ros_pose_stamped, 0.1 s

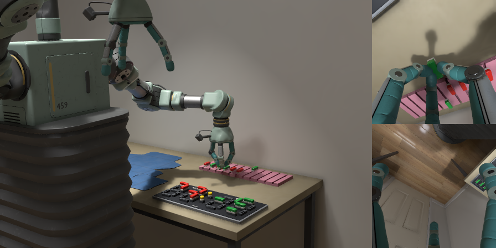R 382 -65 507, 0 0 -100, 0 100 0, 142, tips 0 -82 147, 71 41 147, -71 41 147. L 189 615 73, -1 1 -100, -100 9 1, 5, tips 0 14 145, 5 -8 142, -4 -8 143. Base. Camera 1074 -831 590, -57 79 -21, 81 58 -3
right_pose: {position: {x: 0.3820, y: -0.0650, z: 0.5067}, orientation: {x: 0.000, y: -1.000, z: 0.001, w: 0.001}}
right_gripper: {position: 0.1421}
right_thumb: {thumb_x: 0.0000, thumb_y: -0.0818, thumb_z: 0.1467}
right_index: {index_x: 0.0707, index_y: 0.0408, index_z: 0.1467}
right_middle: {middle_x: -0.0707, middle_y: 0.0408, middle_z: 0.1467}
left_pose: {position: {x: 0.1889, y: 0.6146, z: 0.0730}, orientation: {x: 0.675, y: -0.738, z: -0.004, w: 0.001}}
left_gripper: {position: 0.0052}
left_thumb: {thumb_x: 0.0000, thumb_y: 0.0136, thumb_z: 0.1447}
left_index: {index_x: 0.0052, index_y: -0.0077, index_z: 0.1423}
left_middle: {middle_x: -0.0042, middle_y: -0.0077, middle_z: 0.1429}
base: {forward: 0.0000, left: 0.0000, turn_left: 0.000}

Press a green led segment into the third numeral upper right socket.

right_pose: {position: {x: 0.3818, y: -0.0652, z: 0.5068}, orientation: {x: 0.000, y: -1.000, z: 0.001, w: 0.001}}
left_pose: {position: {x: 0.2391, y: 0.5488, z: 0.0733}, orientation: {x: 0.675, y: -0.738, z: 0.000, w: 0.002}}
left_gripper: {position: 0.0415}
left_thumb: {thumb_x: 0.0000, thumb_y: -0.0211, thumb_z: 0.1179}
left_index: {index_x: -0.0270, index_y: 0.0159, index_z: 0.1047}
left_middle: {middle_x: 0.0289, middle_y: 0.0169, middle_z: 0.1032}
